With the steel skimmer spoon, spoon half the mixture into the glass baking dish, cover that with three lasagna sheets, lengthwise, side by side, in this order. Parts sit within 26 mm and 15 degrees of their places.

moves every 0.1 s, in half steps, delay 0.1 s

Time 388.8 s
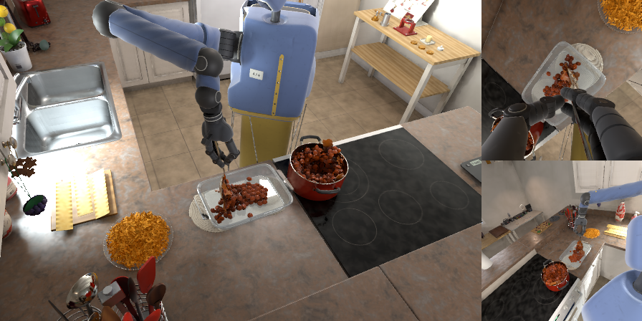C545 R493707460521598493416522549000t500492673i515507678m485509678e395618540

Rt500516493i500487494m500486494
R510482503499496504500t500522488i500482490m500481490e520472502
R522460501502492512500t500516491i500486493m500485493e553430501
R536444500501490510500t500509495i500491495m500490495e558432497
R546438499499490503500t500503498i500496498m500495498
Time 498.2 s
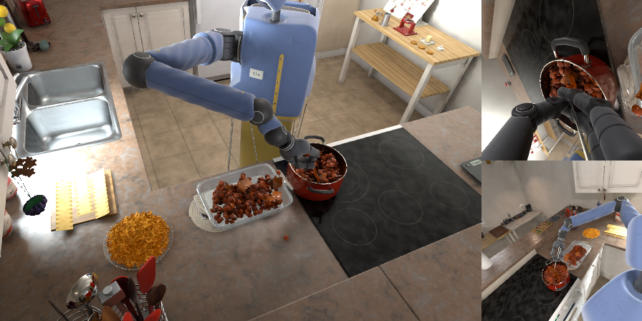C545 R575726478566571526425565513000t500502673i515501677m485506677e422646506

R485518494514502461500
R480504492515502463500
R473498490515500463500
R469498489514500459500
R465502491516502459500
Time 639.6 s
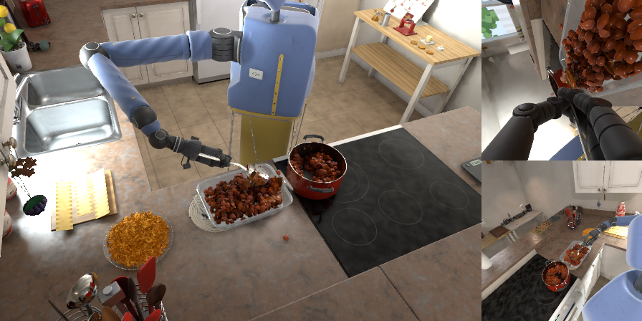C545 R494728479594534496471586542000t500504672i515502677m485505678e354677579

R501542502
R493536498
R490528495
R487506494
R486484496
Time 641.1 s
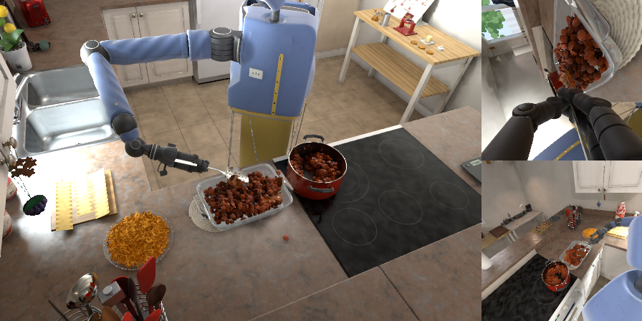C545 R471734478595530496474587542000t500503673i515501677m485504677e351679589

R487508487
R487492487
R490470491
R496456495
R499464498
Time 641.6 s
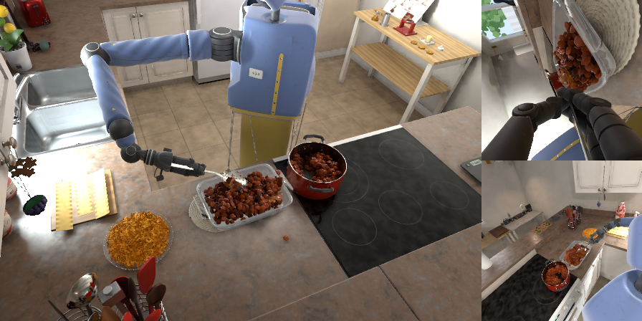C545 R468735475596528498476587542000t500503673i515501677m485504677e351680588

R503482501
hold
hold
R503496501500502500500
hold
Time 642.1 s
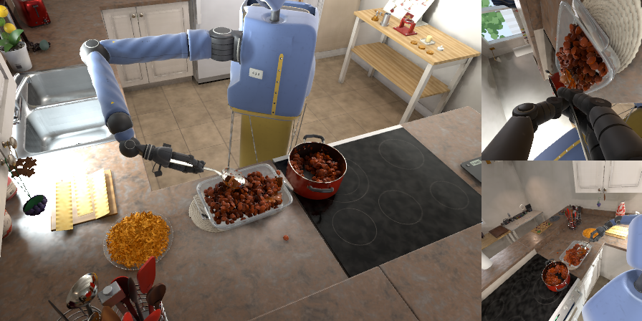C545 R467731475595531496474587542000t500503673i515501677m485504677e351678589

hold
R517492482
R533488453
R540494442
R535504448e519502443
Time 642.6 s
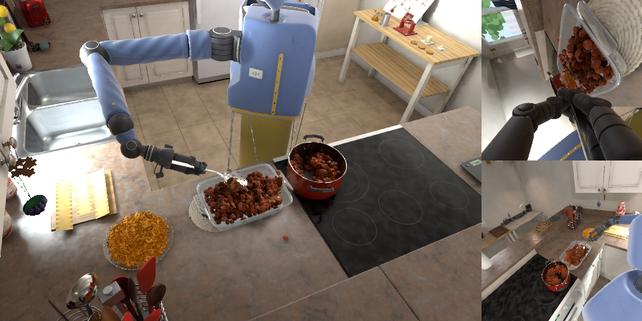C545 R470729470595531496474587542000t500503673i515501677m485504677e353678584

R522516465499500498500
R507528483
R496536493
R494534494
R492524490
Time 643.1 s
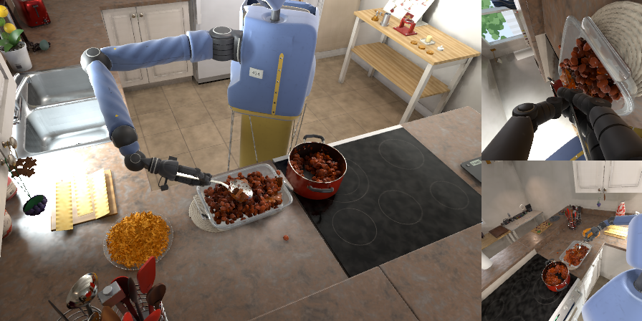C545 R474735461596529496475587542000t500503673i515501677m485504677e356680574

R492508488
R491480492
R487452500
R471448514
R453464531
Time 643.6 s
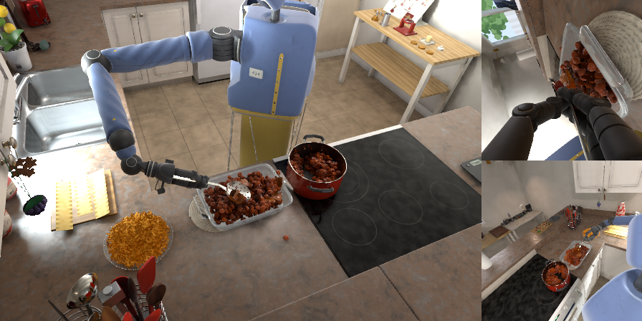C545 R471733459596528496476587542000t500503673i515501677m485504677e356680574

R455496530
R472520516
R485536501
R492540496
R492534494
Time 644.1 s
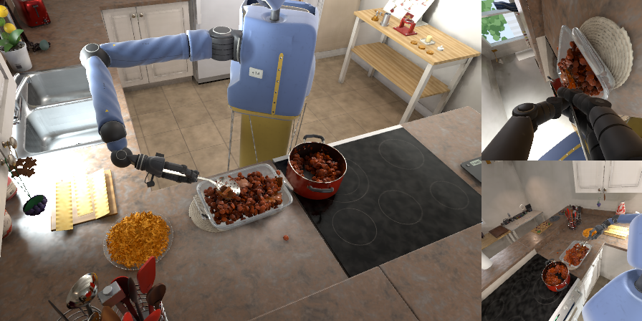C545 R462735463596529496475587542000t500503673i515501677m485504677e354679580

R487526494
R487500494e503486495
R490472495
R494454481
R498446463
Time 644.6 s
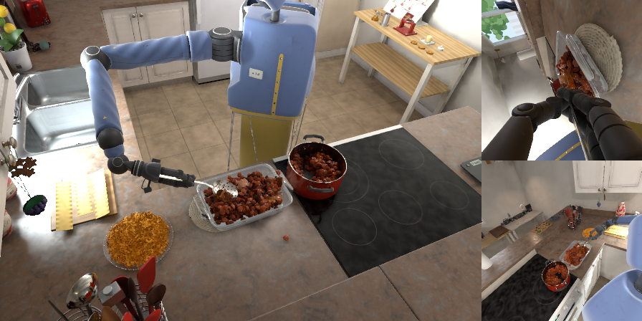C545 R459736462596527496477588542000t500503673i515500677m485503677e354680580

R504466454
R503498459
R499524473
R497534486
R496534493
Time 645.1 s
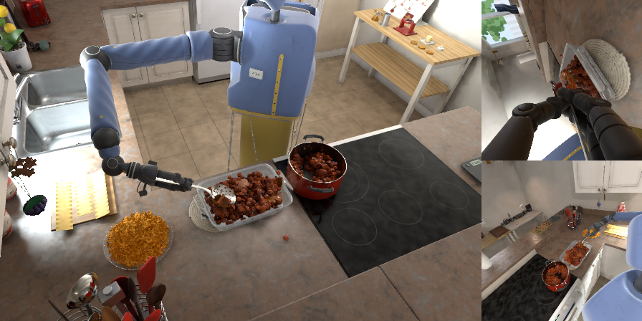C545 R458732452595530496474587542000t500503673i515501677m485504677e357677572

R491532492
R492522488
R491508486
R497476492501502510500
R504440499
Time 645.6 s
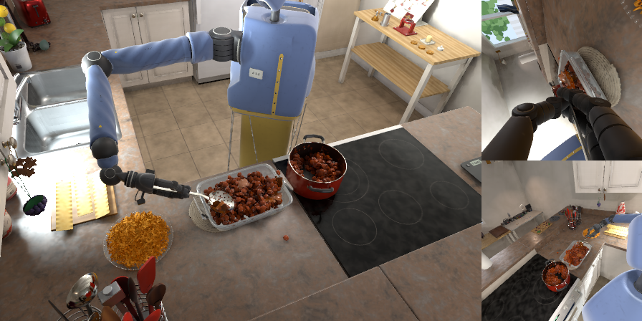C545 R455738449596527496477588541000t500502673i515500677m485503677e358680569

R508420504500500513500
R508422506499500511500
R508446504500500506500
R505476503
hold
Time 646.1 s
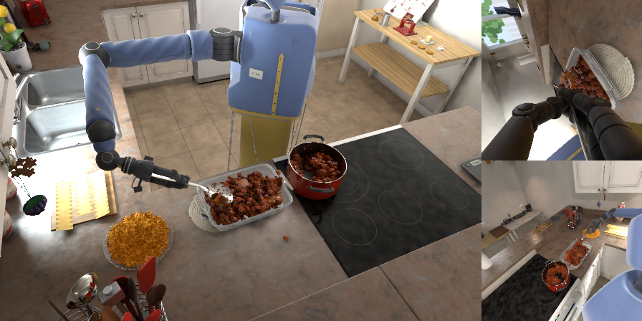C545 R456722449594534495471586542000t500503673i515501677m485504677e358671571

hold
hold
hold
hold
R501494504
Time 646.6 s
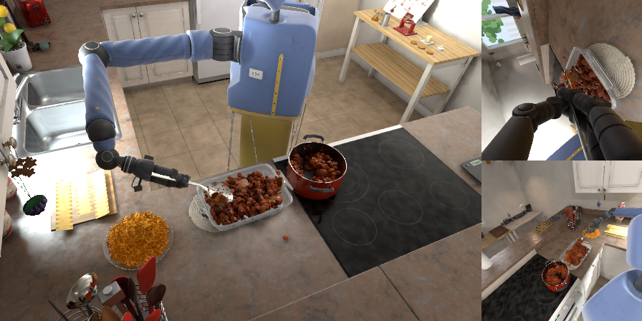C545 R456722449594534496471586542000t500503673i515501677m485504677e358671571

hold
R501496502
hold
hold
R508506535501500497500
R510516568501500496500
